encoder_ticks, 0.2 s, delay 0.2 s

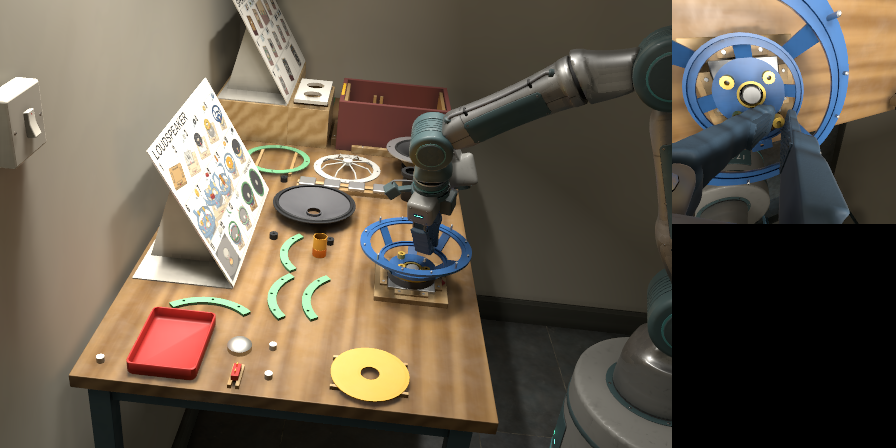R joints -5 14 112 -22 58 -163, 492 -37 84, -1 -32 -95, 0 -95 32, 13. Torso joints 15. Base. Camera 185 1121 762, 35 -80 -49, -90 -44 8
1990,2204,3318,1802,2713,193,13,15,0,0,2048

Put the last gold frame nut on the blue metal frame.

1991,2221,3331,1796,2688,210,9,15,0,0,2048
